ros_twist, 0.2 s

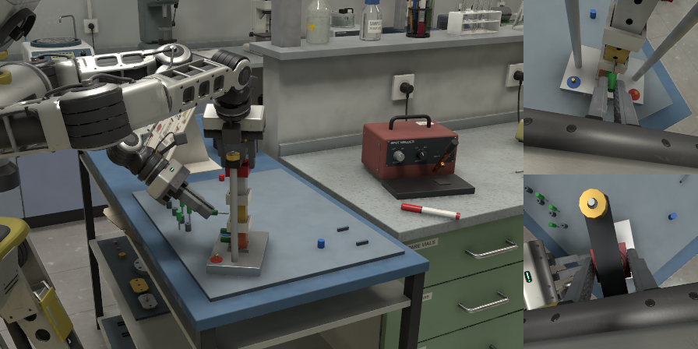R 503 63 222, 2 38 -92, 100 -6 0, 44. L 436 67 111, 78 -5 -62, -5 -100 2, 10. Base. Camera 627 -1059 607, -6 94 -34, 100 7 0

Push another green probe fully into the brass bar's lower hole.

right_twist: {linear: {x: 0.000, y: 0.000, z: 0.000}, angular: {x: 0.00, y: 0.00, z: 0.00}}
right_gripper: {position: 0.035}
left_twist: {linear: {x: 0.043, y: -0.003, z: 0.001}, angular: {x: 0.00, y: 0.00, z: 0.00}}
left_gripper: {position: 0.006}
cmd_vel: {linear: {x: 0.000, y: 0.000}, angular: {z: 0.00}}
